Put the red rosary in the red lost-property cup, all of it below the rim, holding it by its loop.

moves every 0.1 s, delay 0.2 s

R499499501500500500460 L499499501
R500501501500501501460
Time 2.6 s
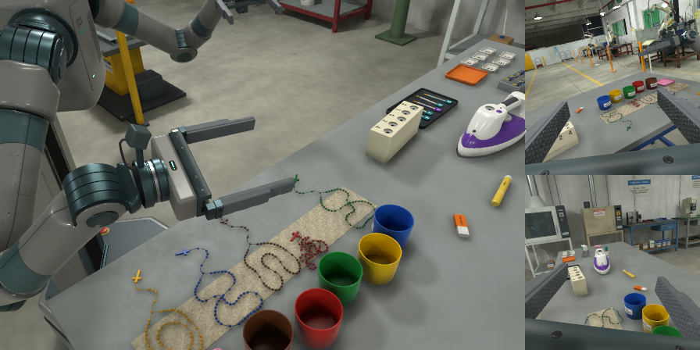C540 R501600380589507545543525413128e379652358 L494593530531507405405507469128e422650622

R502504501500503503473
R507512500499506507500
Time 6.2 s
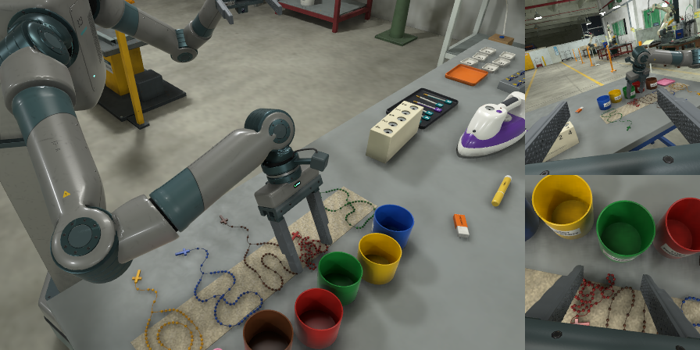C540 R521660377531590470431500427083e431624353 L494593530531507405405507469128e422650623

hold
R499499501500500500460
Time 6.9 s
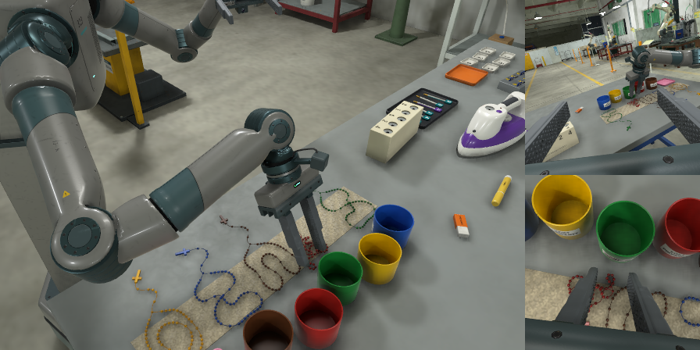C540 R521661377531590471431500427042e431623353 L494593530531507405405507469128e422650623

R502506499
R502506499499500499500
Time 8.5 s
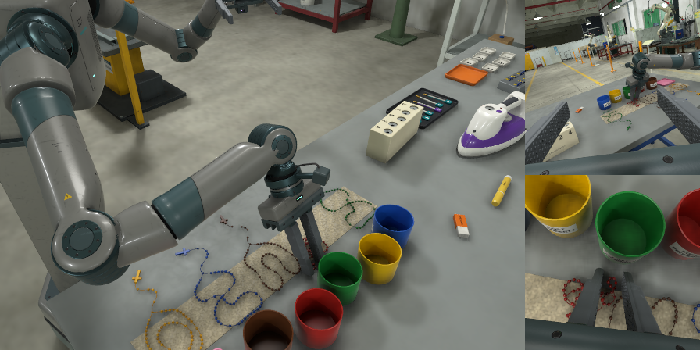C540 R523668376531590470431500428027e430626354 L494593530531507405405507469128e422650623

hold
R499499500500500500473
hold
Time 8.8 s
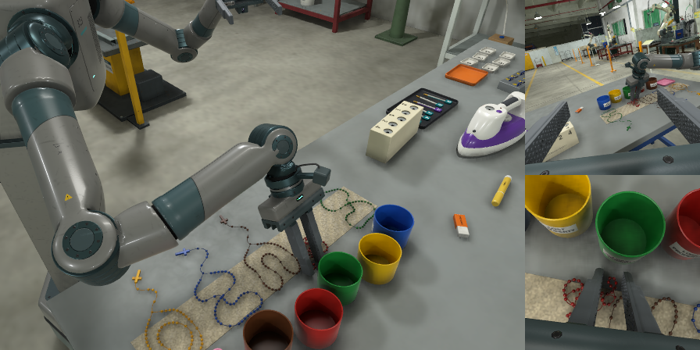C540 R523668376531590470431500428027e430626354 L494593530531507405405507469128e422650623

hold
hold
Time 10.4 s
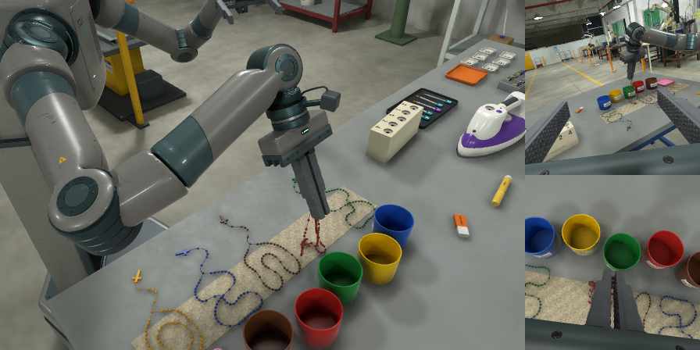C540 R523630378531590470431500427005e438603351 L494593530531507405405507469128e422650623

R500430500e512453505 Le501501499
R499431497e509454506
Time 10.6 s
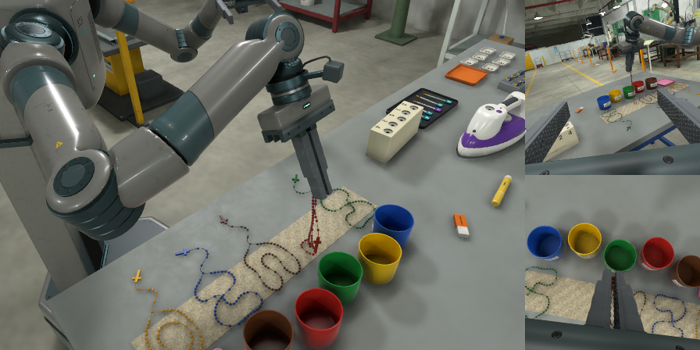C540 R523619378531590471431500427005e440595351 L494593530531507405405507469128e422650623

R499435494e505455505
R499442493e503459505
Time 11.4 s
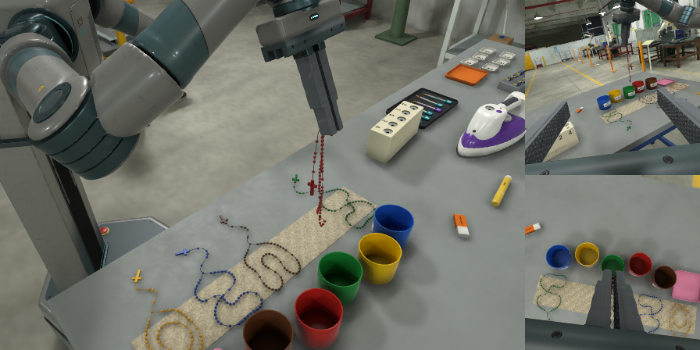C540 R523587375531590471431500427005e443570353 L494593530531507405405507469128e422650622

hold
hold
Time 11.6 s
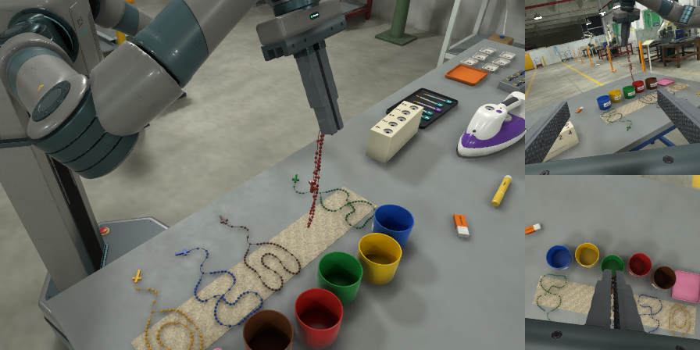C540 R523587375531590471431500427005e443569353 L494593530531507405405507469128e422650622

hold
hold
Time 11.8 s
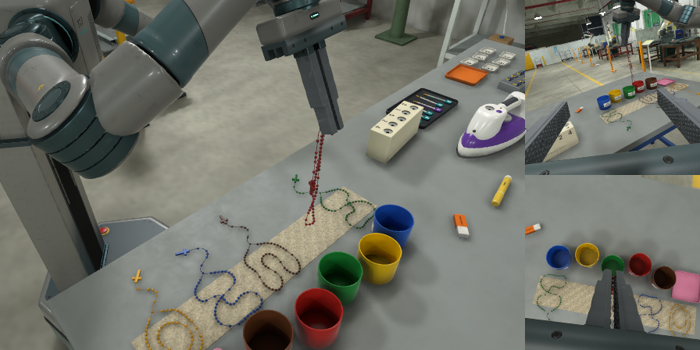C540 R523587375531590471431500427005e443569353 L494593530531507405405507469128e422650622

hold
hold
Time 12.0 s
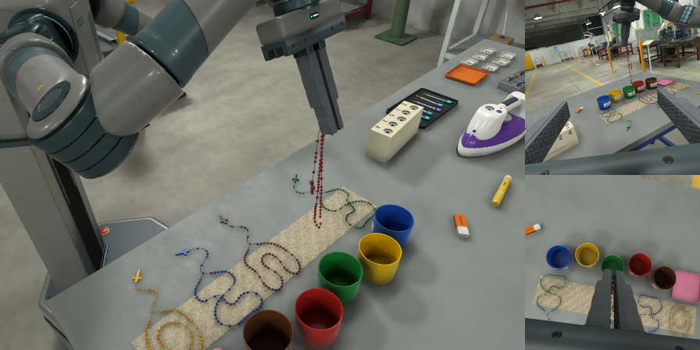C540 R523587375531590471431500427005e443569353 L494593530531507405405507469128e422650622

hold
hold
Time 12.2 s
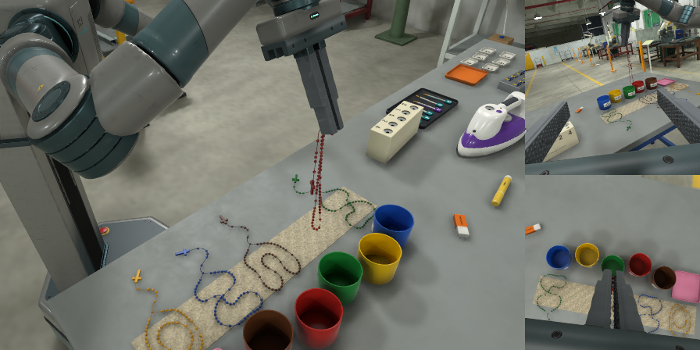C540 R523587375531590471431500427005e443569353 L494593530531507405405507469128e422650622

hold
hold
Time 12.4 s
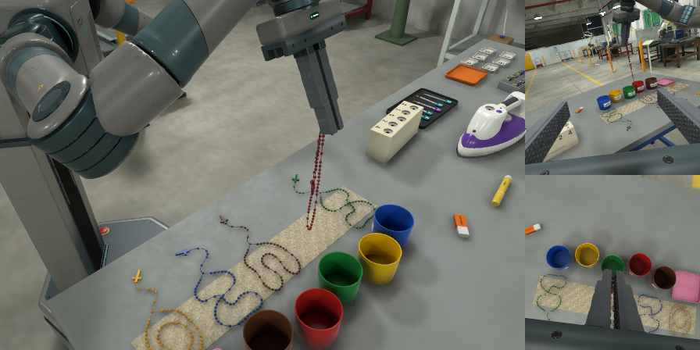C540 R523587375531590471431500427005e443569353 L494593530531507405405507469128e422650622

hold
hold
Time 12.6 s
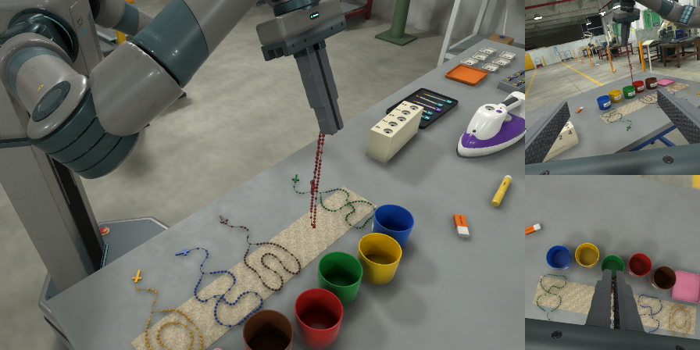C540 R523587375531590471431500427005e443569353 L494593530531507405405507469128e422650622

hold
hold
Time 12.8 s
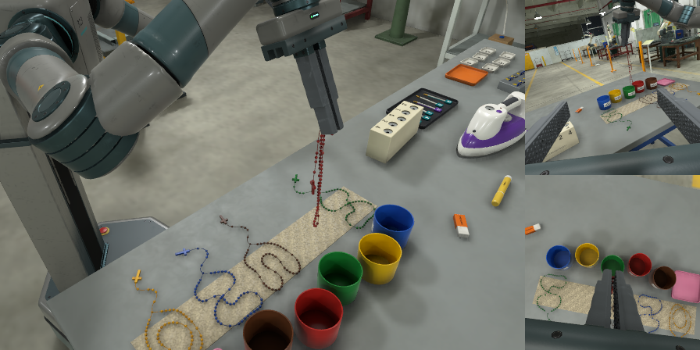C540 R523587375531590471431500427005e443569353 L494593530531507405405507469128e422650623

hold
hold
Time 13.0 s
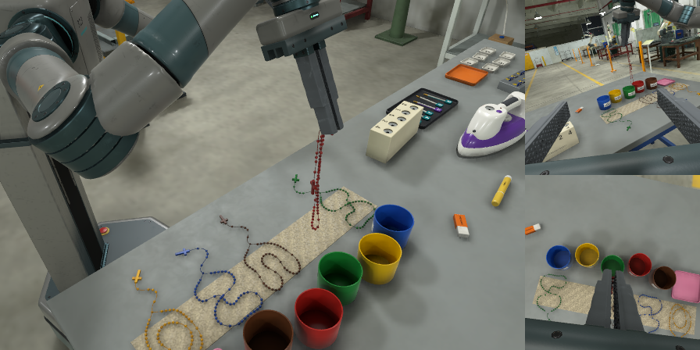C540 R523587375531590471431500427005e443569353 L494593530531507405405507469128e422650623

hold
hold
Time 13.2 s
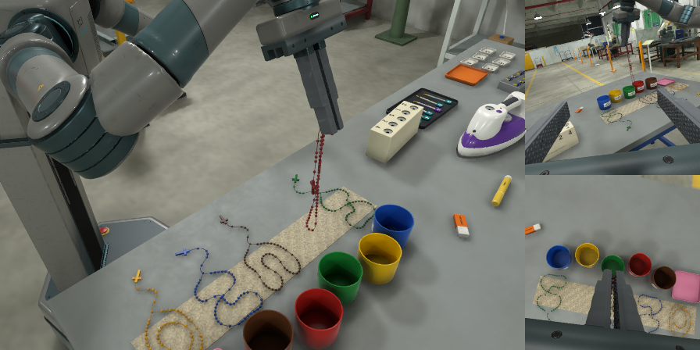C540 R523587375531590471431500427005e443569353 L494593530531507405405507469128e422650623

hold
hold
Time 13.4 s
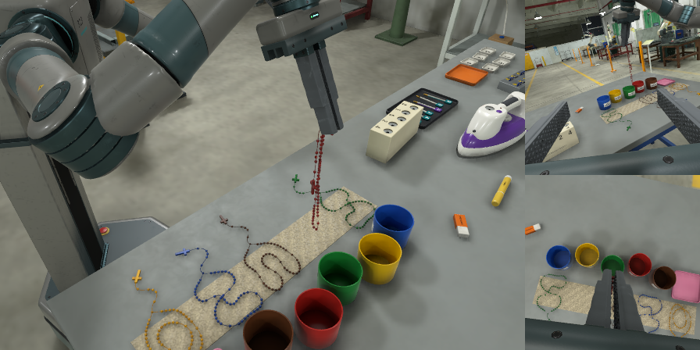C540 R523587375531590471431500427005e443569353 L494593530531507405405507469128e422650623

hold
hold
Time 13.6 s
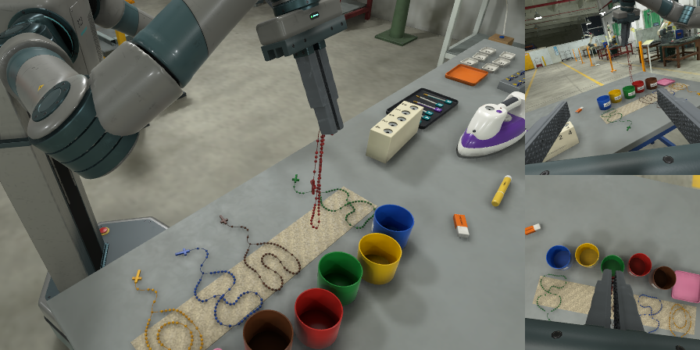C540 R523587375531590471431500427005e443569353 L494593530531507405405507469128e422650623

hold
hold
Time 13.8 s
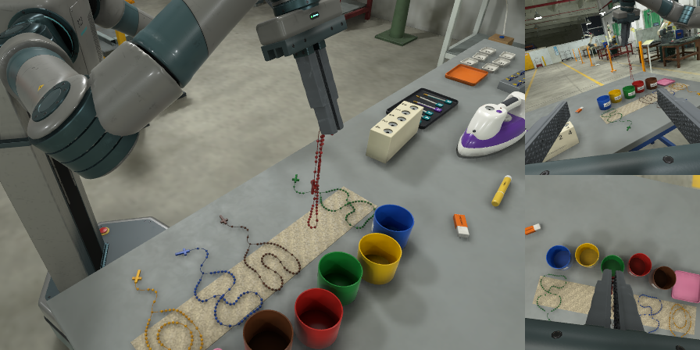C540 R523587375531590471431500427005e443569353 L494593530531507405405507469128e422650623

hold
hold
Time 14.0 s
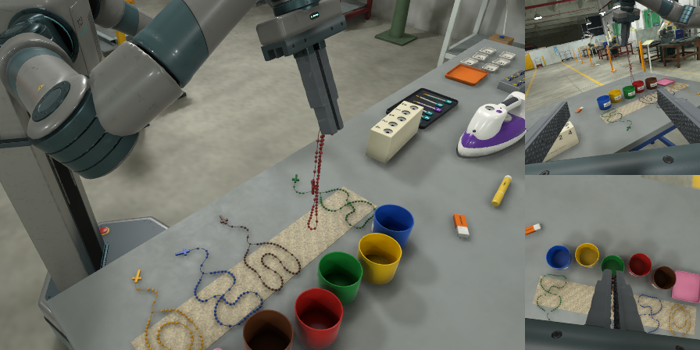C540 R523587375531590471431500427005e443569353 L494593530531507405405507469128e422650622

hold
hold
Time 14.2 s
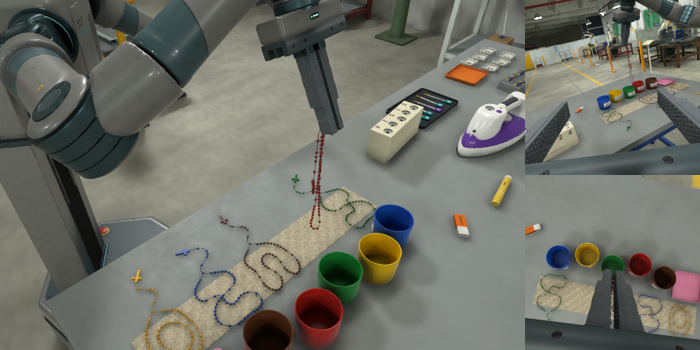C540 R523587375531590471431500427005e443569353 L494593530531507405405507469128e422650622

hold
hold
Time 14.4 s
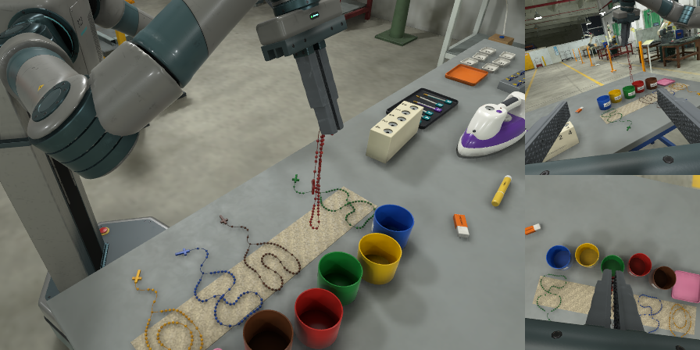C540 R523587375531590471431500427005e443569353 L494593530531507405405507469128e422650622

hold
hold
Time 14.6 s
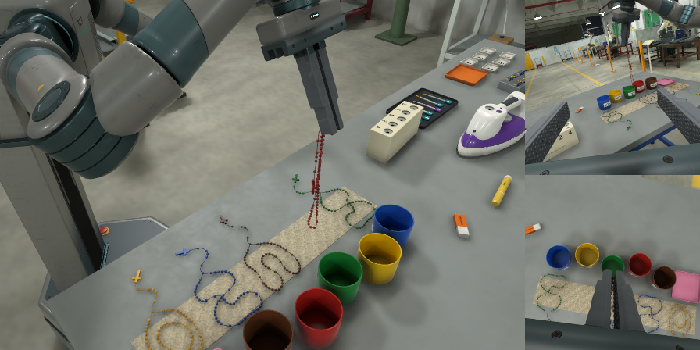C540 R523587375531590471431500427005e443569353 L494593530531507405405507469128e422650622

hold
hold
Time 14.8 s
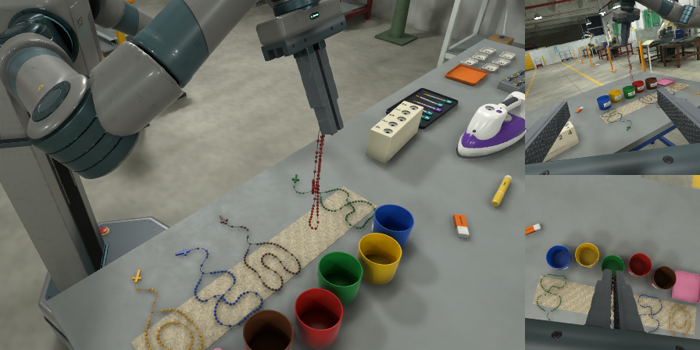C540 R523587375531590471431500427005e443569353 L494593530531507405405507469128e422650622

hold
hold
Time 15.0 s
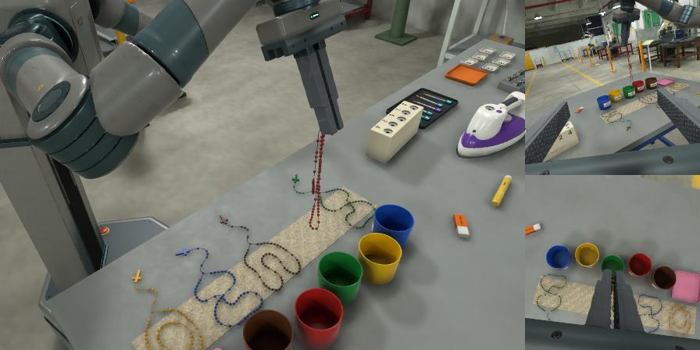C540 R523587375531590471431500427005e443569353 L494593530531507405405507469128e422650622

hold
hold
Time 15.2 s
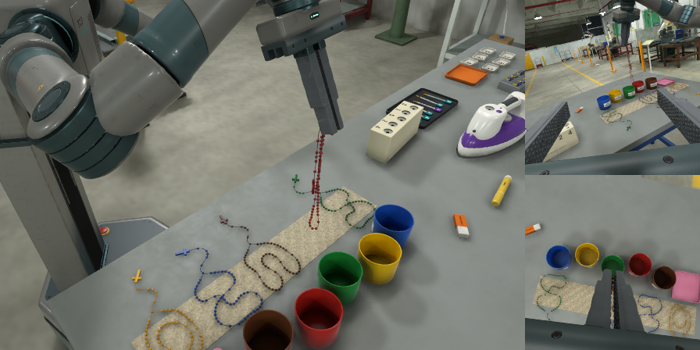C540 R523587375531590471431500427005e443569353 L494593530531507405405507469128e422650622

hold
hold
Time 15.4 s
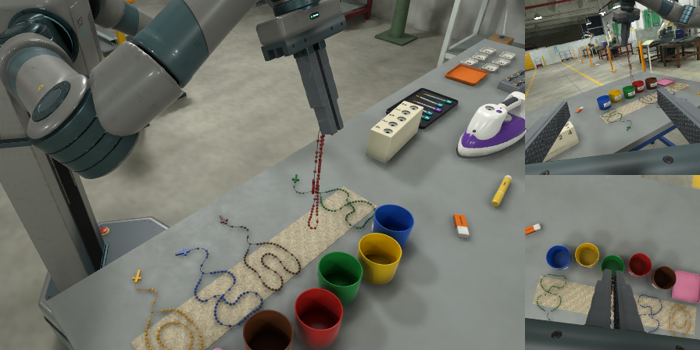C540 R523587375531590471431500427005e443569353 L494593530531507405405507469128e422650622

hold
hold
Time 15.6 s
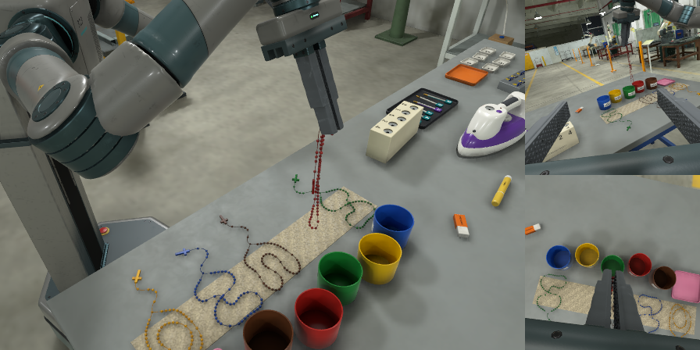C540 R523587375531590471431500427005e443569353 L494593530531507405405507469128e422650622

hold
hold
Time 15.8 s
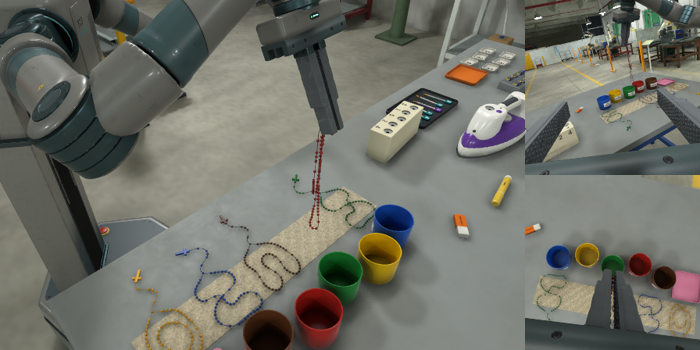C540 R523587375531590471431500427005e443569353 L494593530531507405405507469128e422650622

hold
hold
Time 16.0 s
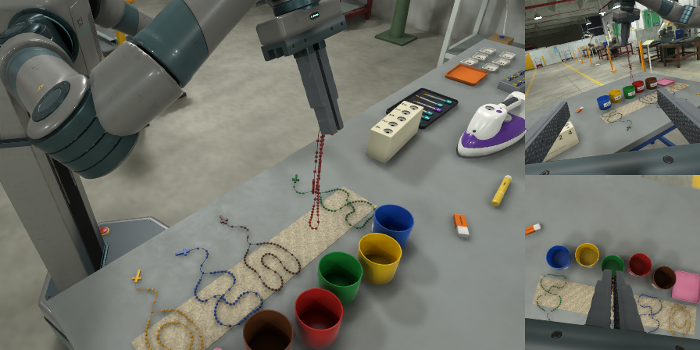C540 R523587375531590471431500427005e443569353 L494593530531507405405507469128e422650622

hold
R499499499
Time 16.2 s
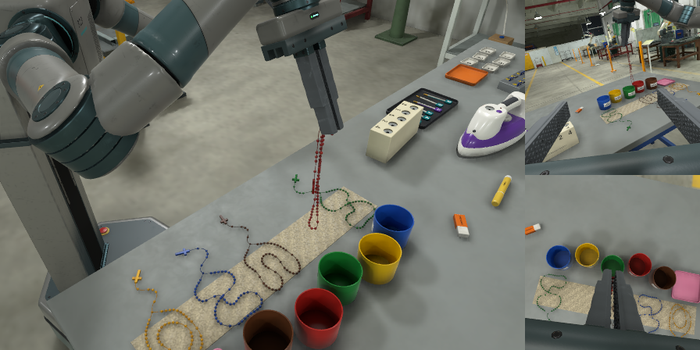C540 R523587375531590471431500427005e443569353 L494593530531507405405507469128e422650622

R498499497e498497499
R498499491e494494497
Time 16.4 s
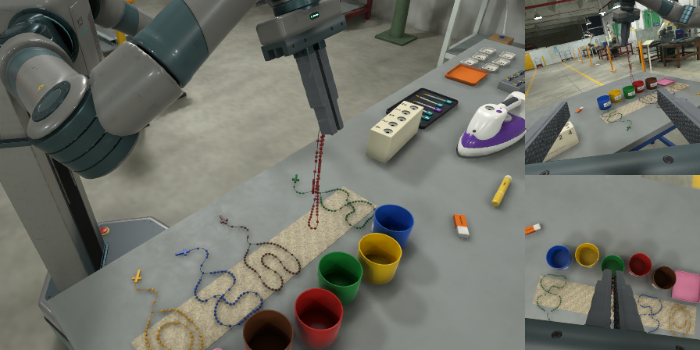C540 R523587375531590471431500427005e443569353 L494593530531507405405507469128e422650622

R498498486500500500500e490492495
R497498479e487493493
